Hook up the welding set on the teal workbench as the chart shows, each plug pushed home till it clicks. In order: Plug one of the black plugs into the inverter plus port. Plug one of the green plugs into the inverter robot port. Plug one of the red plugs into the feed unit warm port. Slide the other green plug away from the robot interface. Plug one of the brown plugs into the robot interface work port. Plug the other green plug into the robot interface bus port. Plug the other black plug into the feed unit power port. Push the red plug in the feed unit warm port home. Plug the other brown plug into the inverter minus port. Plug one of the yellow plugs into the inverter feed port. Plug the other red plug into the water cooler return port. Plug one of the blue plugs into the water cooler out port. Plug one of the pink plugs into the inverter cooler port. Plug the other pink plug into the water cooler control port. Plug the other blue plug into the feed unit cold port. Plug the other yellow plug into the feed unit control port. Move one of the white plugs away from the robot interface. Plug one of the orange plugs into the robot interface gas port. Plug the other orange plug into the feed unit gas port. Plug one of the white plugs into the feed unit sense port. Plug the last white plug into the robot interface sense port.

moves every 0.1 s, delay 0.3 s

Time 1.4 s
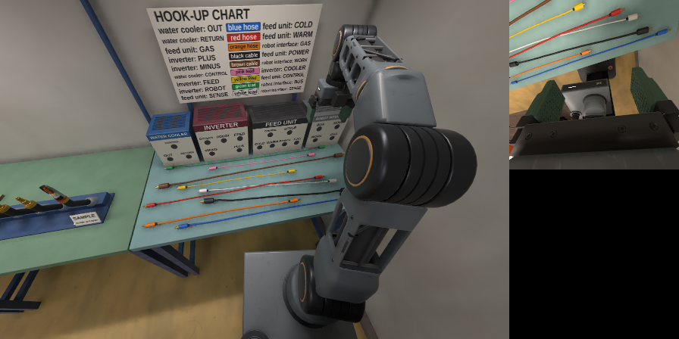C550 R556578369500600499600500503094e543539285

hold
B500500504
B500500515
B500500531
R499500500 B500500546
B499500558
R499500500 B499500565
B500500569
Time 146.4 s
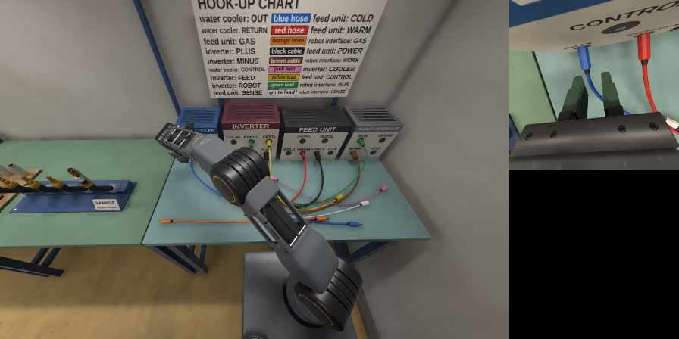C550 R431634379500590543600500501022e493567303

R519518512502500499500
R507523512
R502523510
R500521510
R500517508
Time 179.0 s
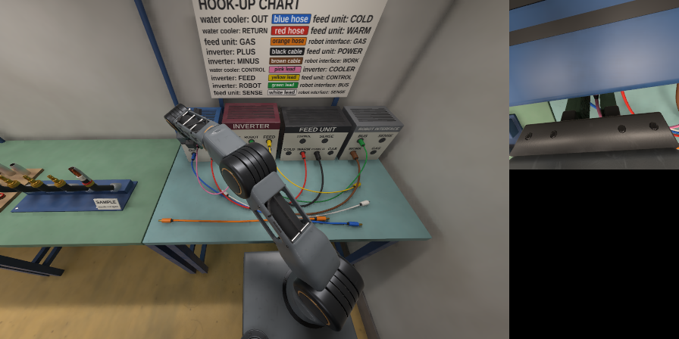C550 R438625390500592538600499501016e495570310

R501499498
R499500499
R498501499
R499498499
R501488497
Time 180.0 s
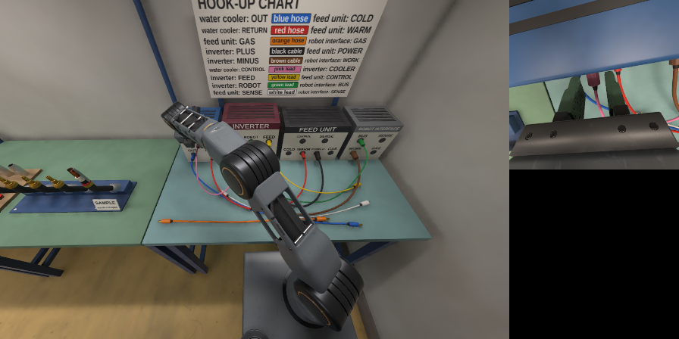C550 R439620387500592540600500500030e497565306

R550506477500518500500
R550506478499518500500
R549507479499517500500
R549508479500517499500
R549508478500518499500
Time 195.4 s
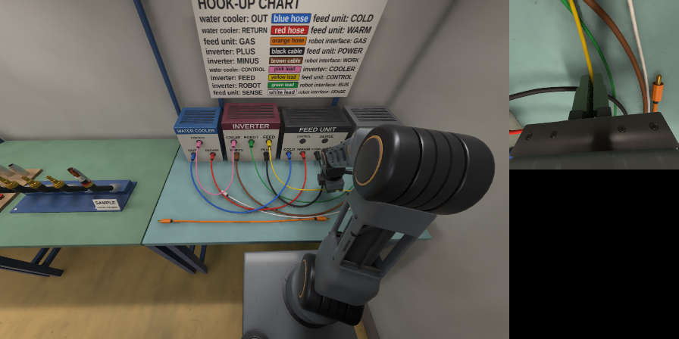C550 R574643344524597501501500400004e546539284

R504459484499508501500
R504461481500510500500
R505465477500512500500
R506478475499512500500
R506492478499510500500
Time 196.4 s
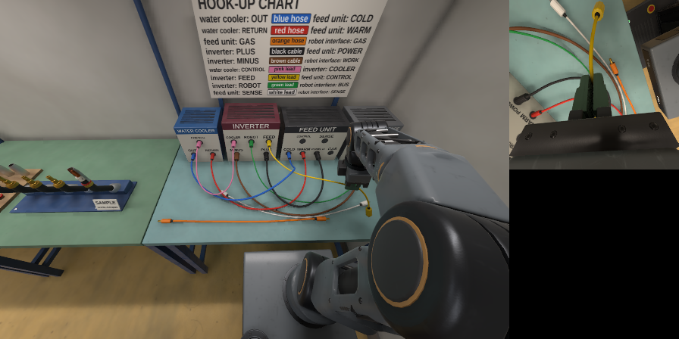C550 R576612327523597494473500404004e537536254

hold
R500500500500501500500
hold
hold
hold
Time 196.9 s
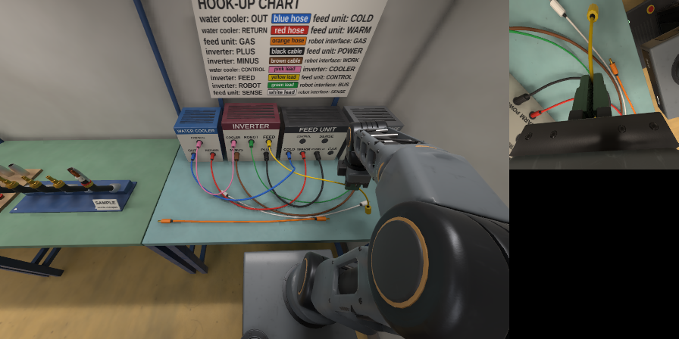C550 R576612326523597494473500404004e537536254

hold
hold
hold
hold
hold
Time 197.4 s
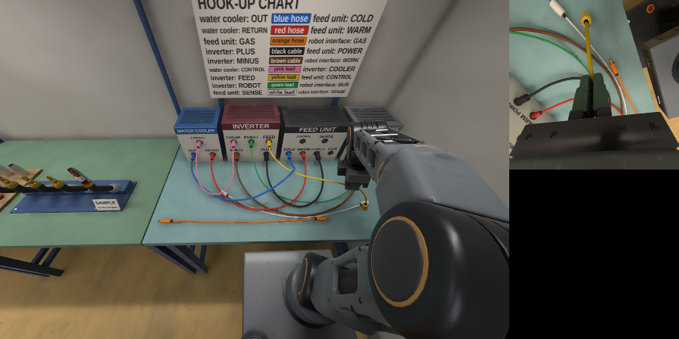C550 R576613326523597494472500404004e537536254

hold
hold
hold
hold
hold
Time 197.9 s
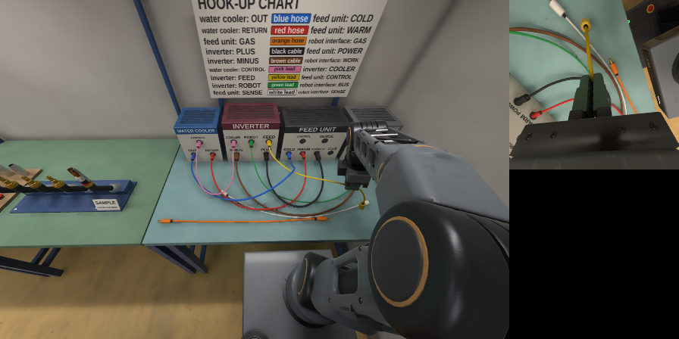C550 R576613326523597494472500404004e537536254

hold
hold
hold
hold
hold
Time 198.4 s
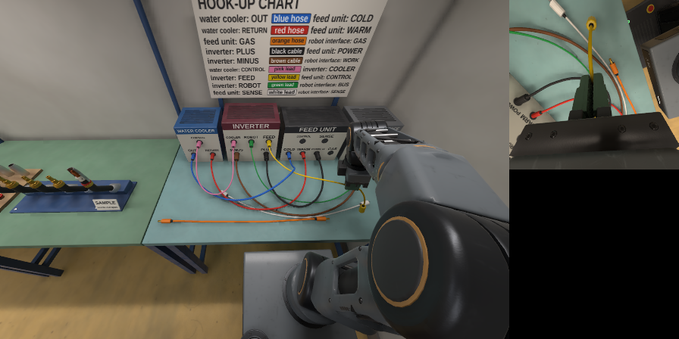C550 R576613326523597494472500404004e537536254

hold
hold
hold
hold
hold
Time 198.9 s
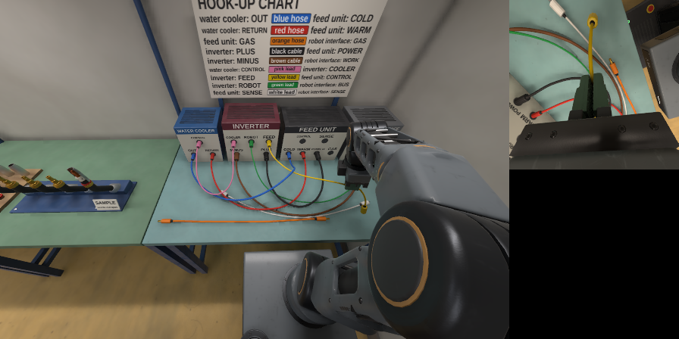C550 R576613326523597494472500404004e537536254

hold
hold
hold
hold
hold
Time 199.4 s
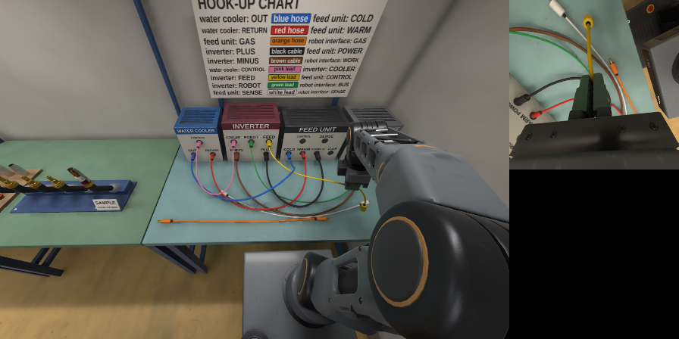C550 R576613326523597494472500404004e537536254

hold
hold
hold
hold
hold
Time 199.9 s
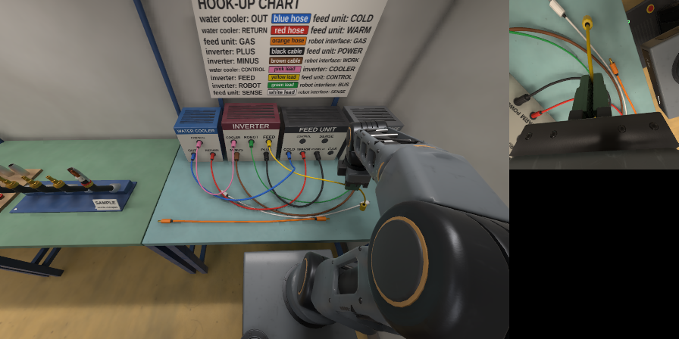C550 R576613326523597494472500404004e537536254

hold
hold
hold
hold
hold
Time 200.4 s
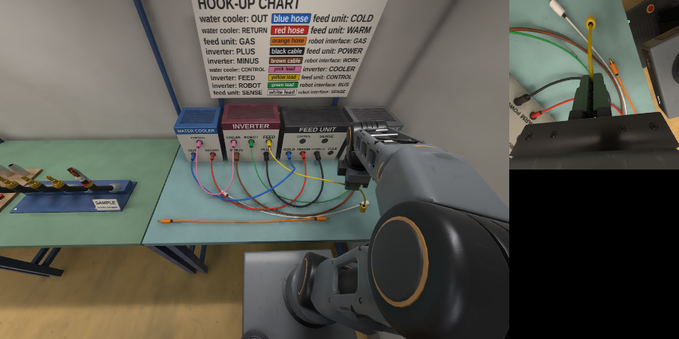C550 R576613326523597494472500404004e537536254

hold
hold
hold
hold
hold
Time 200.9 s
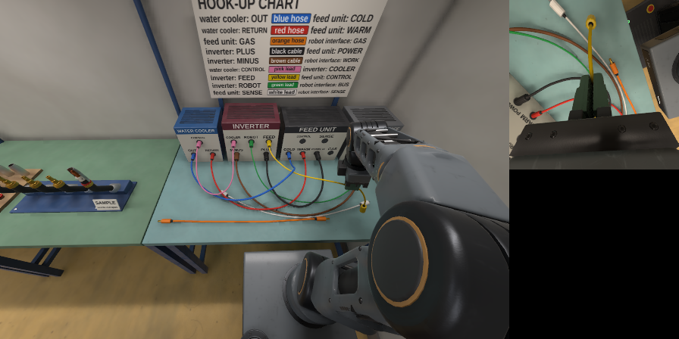C550 R576613326523597494472500404004e537536254

hold
hold
hold
hold
hold
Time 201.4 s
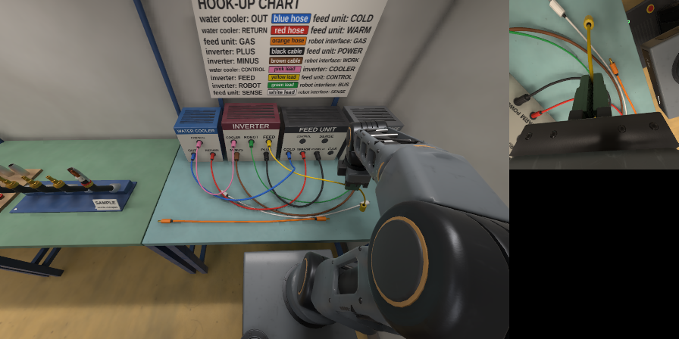C550 R576613326523597494472500404004e537536254

R500509498500499500500
R498520495500498500500
R496526495500498499500
R494528496500498499500
R491529498500498500500
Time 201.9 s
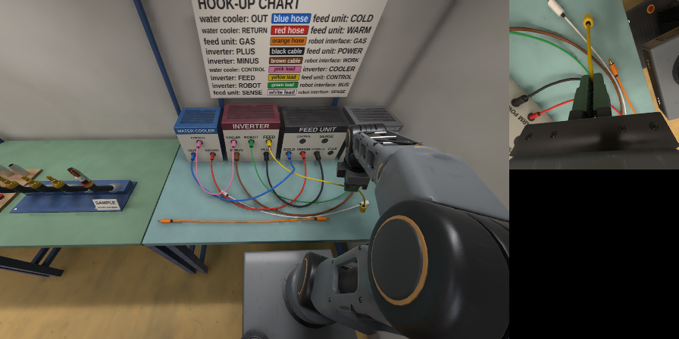C550 R576615326523597494473500404004e537536254

R489527499500498501500
R486527501501498502500
R485526503501499504500
R484525504502500509500
R484524504503499513500
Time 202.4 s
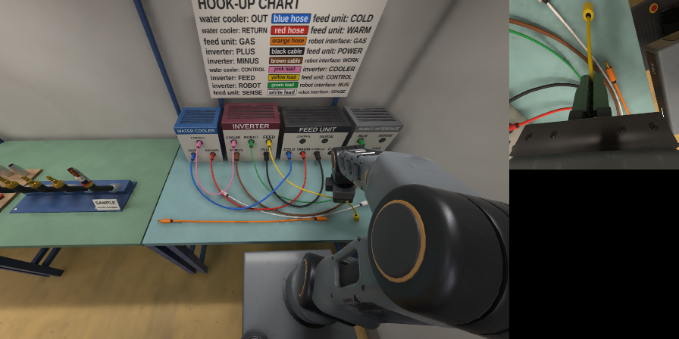C550 R571631324523597494477500403004e539535258

R485521503504499515500
R487518503504500517500
R488516503504500517500
R489514503504500516500
R491511502503500513500
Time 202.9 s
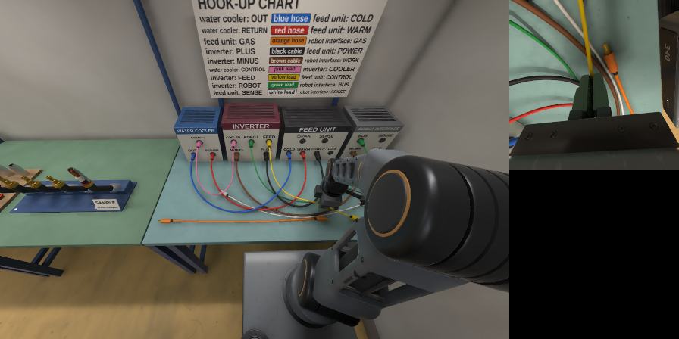C550 R562644326503600499478500402004e541535267

R494508502503500509522
R497504502502500505500
hold
hold
hold
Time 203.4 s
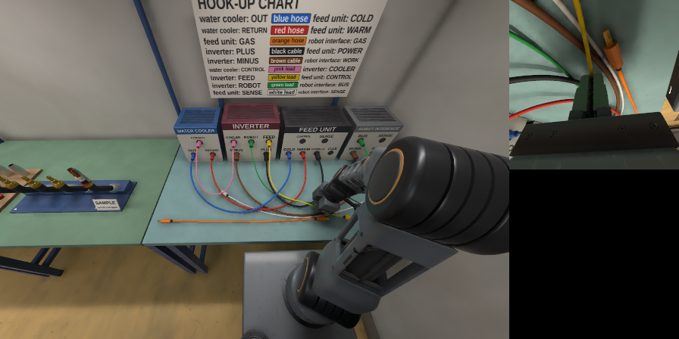C550 R558650327479598505478500403004e545536274

hold
R500498500
R500489499
R500481499
R500478499
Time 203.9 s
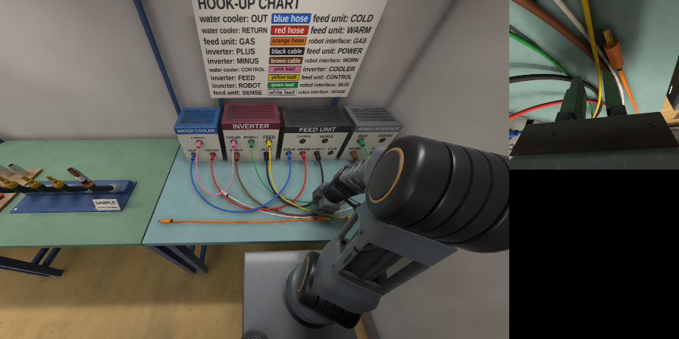C550 R557650327478597505478500403026e546537275

R500480500
R500487500
hold
hold
hold
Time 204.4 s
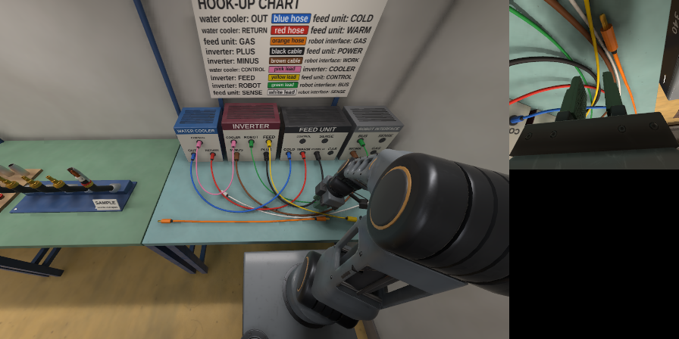C550 R558640327478597506478501403026e542535267

R507500499499499496500
R515500497498499492500
R523500495497499489500
R528500493497498486500
R530501493497498484500
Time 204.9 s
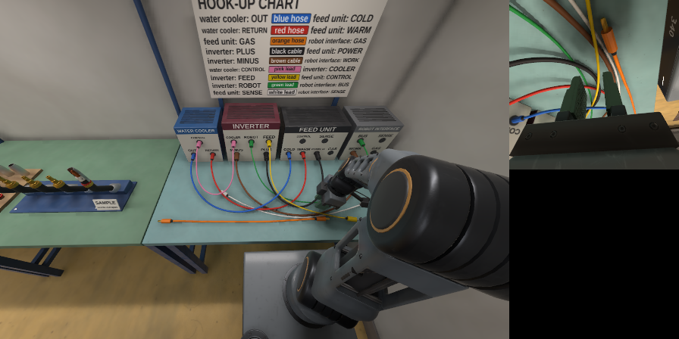C550 R560640327482598504478500402026e542535266

R531503493497498483500
R532505494497498483500
R531507493497499483500
R530509493497499483500
R527510493497498484500
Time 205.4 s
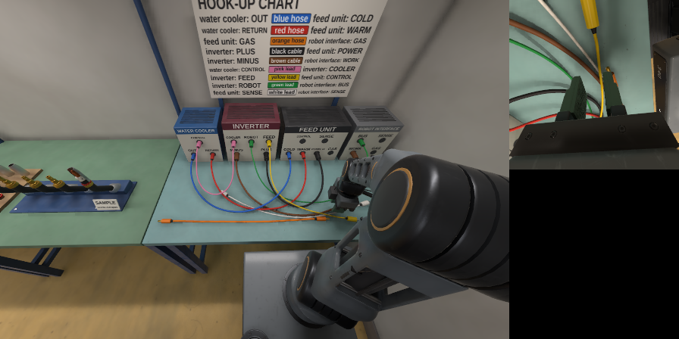C550 R575641323509600499482500402026e542535266

R521509494497498487500
R515507495498499490500
R508504497
hold
hold
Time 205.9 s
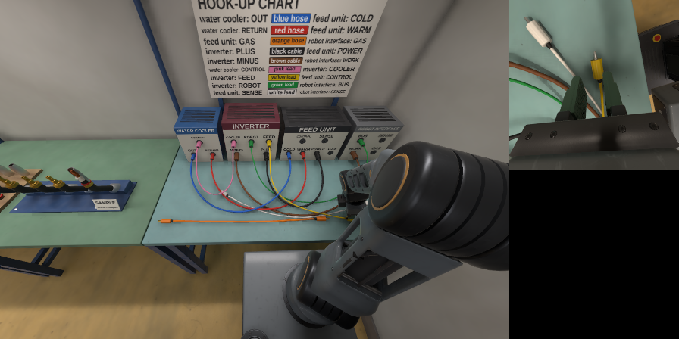C550 R589646320536593494485500401026e545536271

hold
R500508499500499499500
R499515497500499498500
R499516498500500498500
R500514499
R500513499
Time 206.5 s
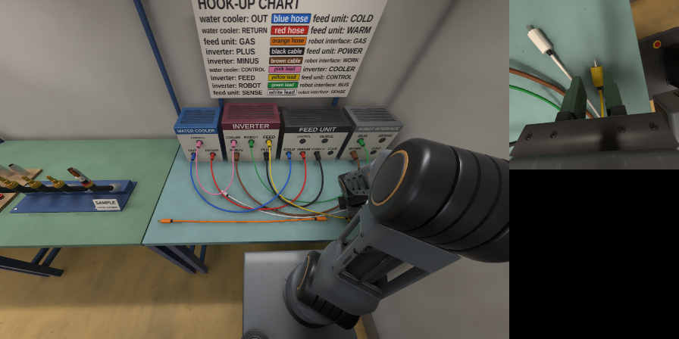C550 R591648319539592495486500401026e546536274

R500511499
R499506500
hold
R500502500500500500474
hold
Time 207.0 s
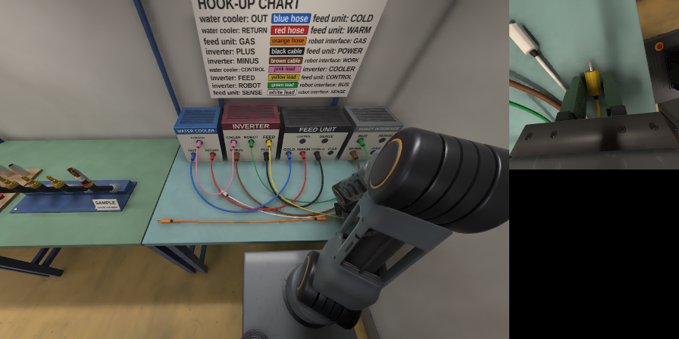C550 R590655318540591494486500401026e549538280

hold
hold
hold
hold
R500496502
R498484501
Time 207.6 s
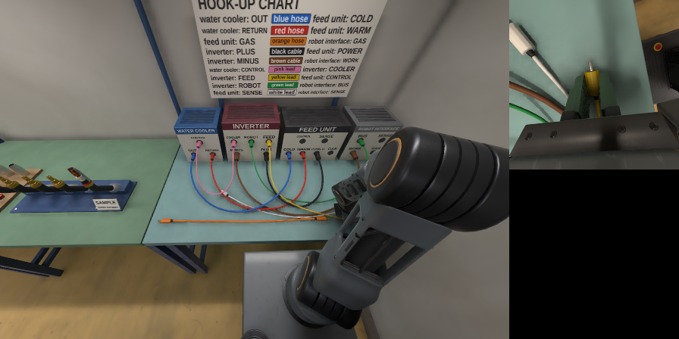C550 R590655318540591494486499401017e549538280

R495473506501495500500
R494470518500489500500
R493472525499485501500
R490475524499482501500
R487477519500482501500
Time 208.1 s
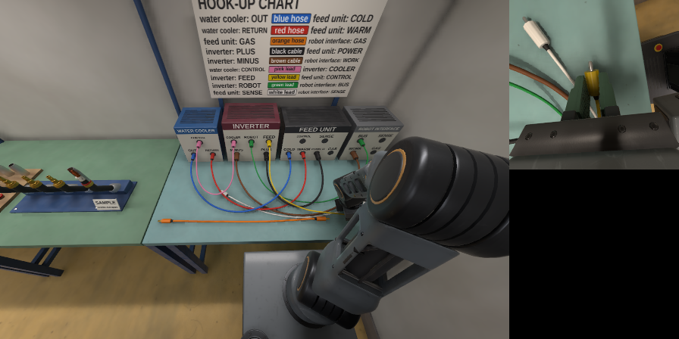C550 R589647320541591497491501400016e546536274

R487478518500482500500
R487480519500482500500
R487483520500482501500
R487485521500482501500
R487488521500482500500
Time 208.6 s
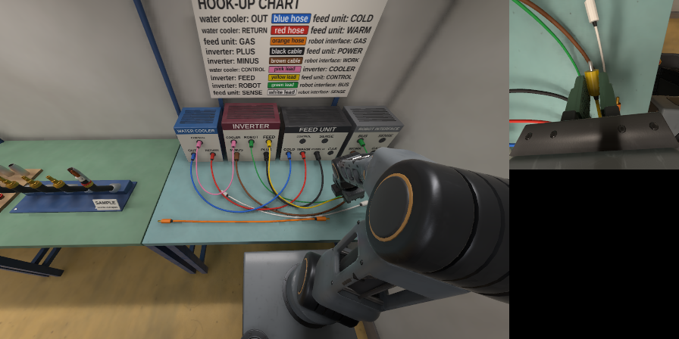C550 R583634332539592510525500403016e541535265

R486490521500482500500
R486491522500481501500
R486492522500481501500
R486494522501482500500
R486496522500482500500
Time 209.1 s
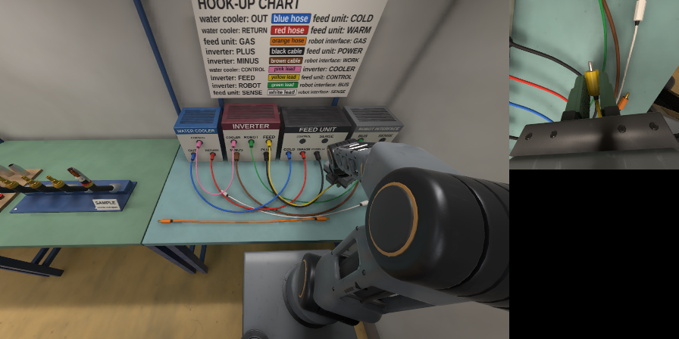C550 R575626344533592522557500418016e540535263

R486497522500482500500
R485498521500482500500
R485499521500482500500
R485499522500482501500
R485500521500482501500
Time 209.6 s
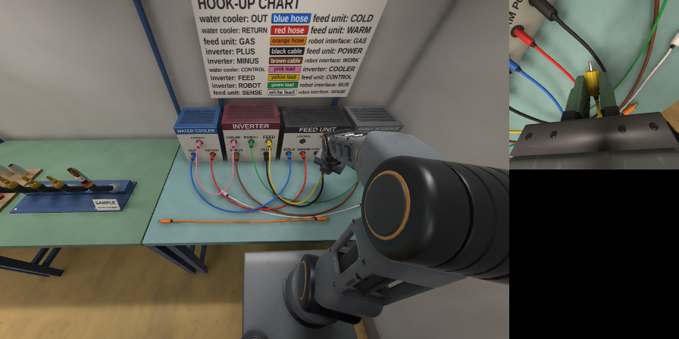C550 R567624356523592532582500443016e541536267

R485501521501482500500
R484501521501481500500
R484501521500482500500
R485502521500482500500
R487503521500484500500
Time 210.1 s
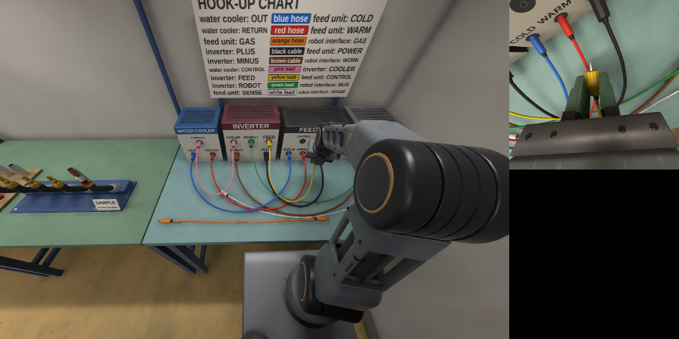C550 R559624368510592538597500474016e542536275

R491504520500489500500
R495503515500494500500
R498502507
hold
R500500500
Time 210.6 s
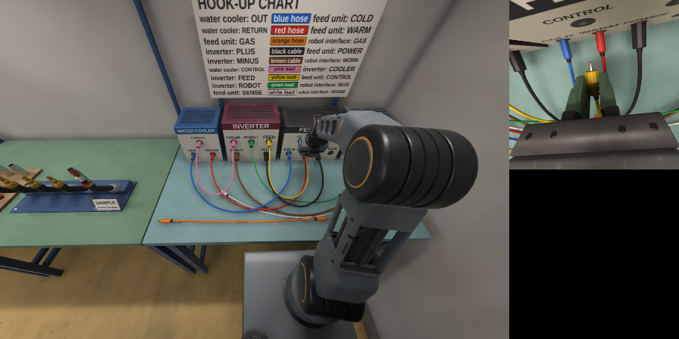C550 R552626379500592539600500501016e543539285

hold
R501499503501500500500
R502497509
R502497514501500500500
R502497515
R501498512501501500500
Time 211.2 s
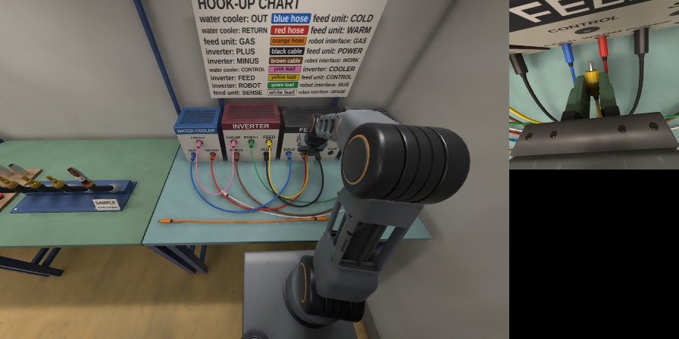C550 R552626381499592539600500502016e543539287

R500500509
R500502507501500500500
R500502507
R500500508
R501499509
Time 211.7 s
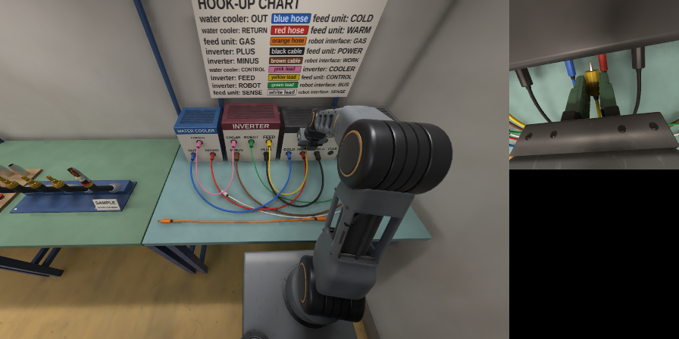C550 R553625388500591541600500501016e543541292

R501499512
R501500514
R500500514
R500499511
hold
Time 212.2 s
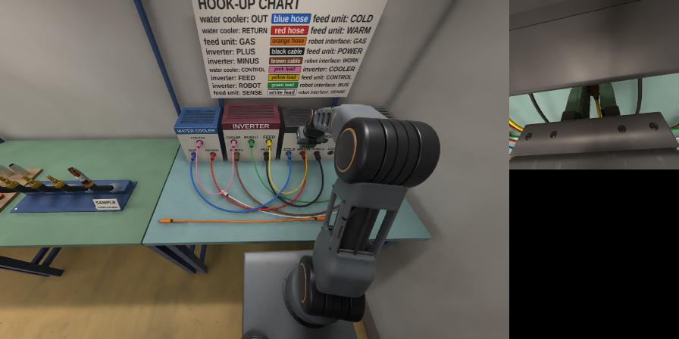C550 R553625391499592540600500502016e544543296

hold
R501499504
R501500498503500500515
R501499497502500500514
hold
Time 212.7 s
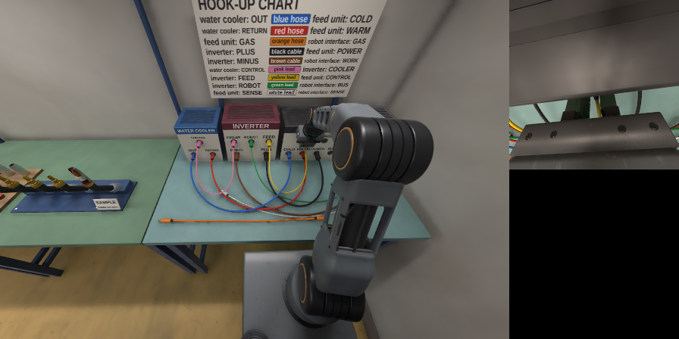C550 R553625393499592539600500502016e544544297

hold
hold
hold
R500499499
R500489496500501500500
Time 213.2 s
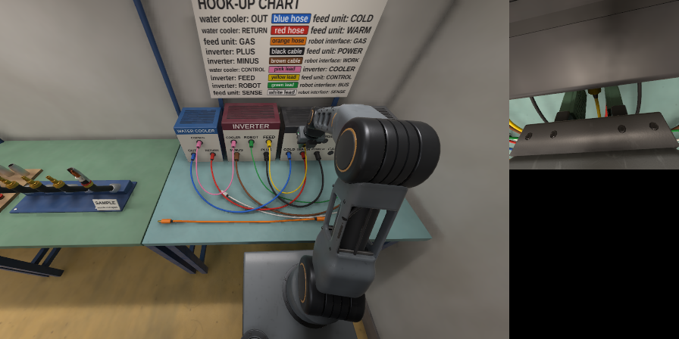C550 R553625391499591541600500502030e544543295

R503481492500502500496
R512486485500508500500
R522497478500514500500
R527504474499516500500
R528507471499517500500
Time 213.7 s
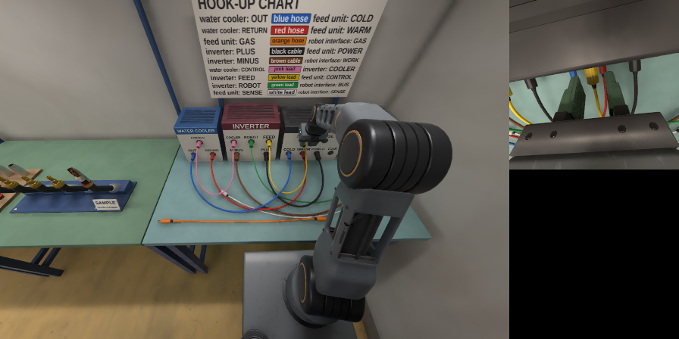C550 R554620389501591541600500499030e544541291

R528510471500518500500
R528511471500518500500
R528512470499518500500
R528512468499517500500
R528512468500517500500
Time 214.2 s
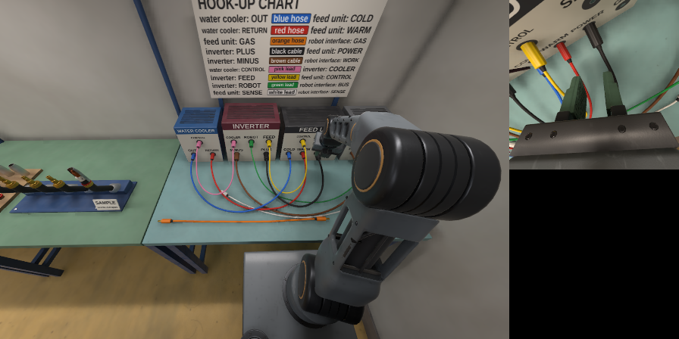C550 R569623374513591539595500468026e544538282

R528513469499517500500
R528514469499518500500
R527513469499517500500
R527514468500517500500
R528516469500518500500
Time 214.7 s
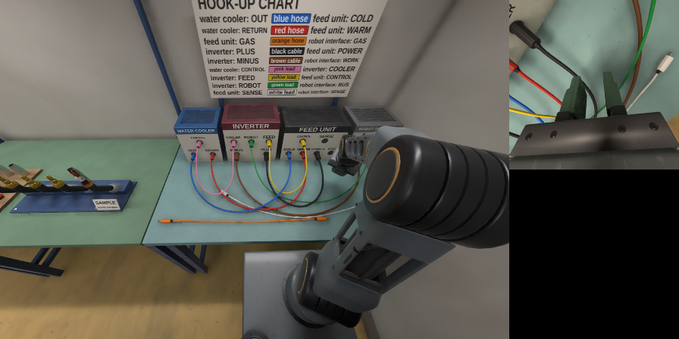C550 R584630356524592532579500438026e545537275

R527517473499518500500
R527517476499517500500
R527518482500517499500
R526518487500517500500
R521515494499514500500
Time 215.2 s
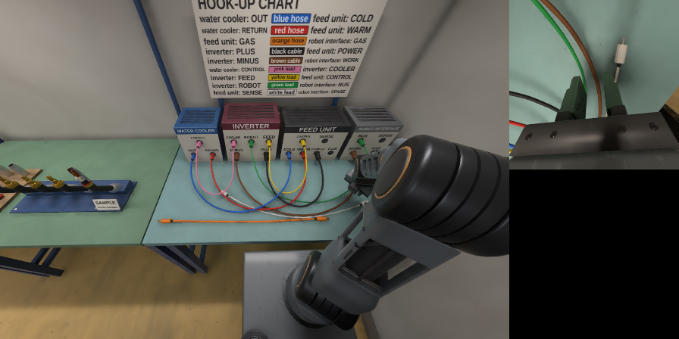C550 R599638340533592522554501416026e547537274

R514510498499509500500
R507505499500505500500
hold
R500500500500500499500
hold
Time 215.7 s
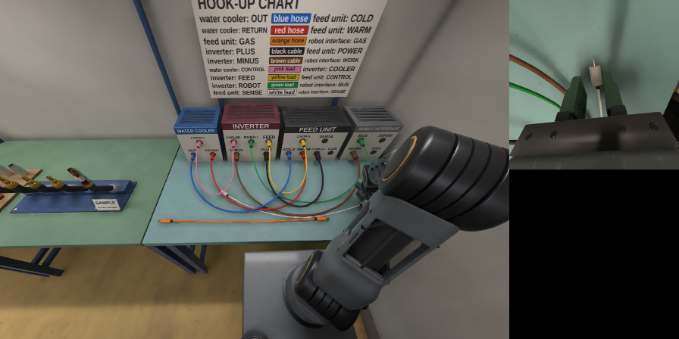C550 R610646335536592513532500405026e555539281

hold
R499507500
R497514500500499500500
R497515500
R498514500
